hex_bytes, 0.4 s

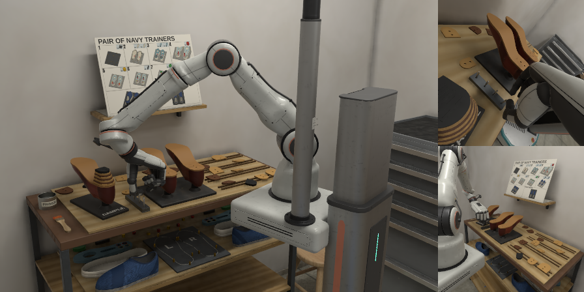R -257 646 1552, 0 100 0, 65 0 76, 4, tips 24 48 155, 25 85 157, 9 62 105, -14 57 94, -30 56 85. Base. Camera 717, 0 29 96, 100 0 0

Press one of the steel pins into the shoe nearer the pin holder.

8037E78A3800800800F997FF81280A8017EE800800800800800800800800800800800800800
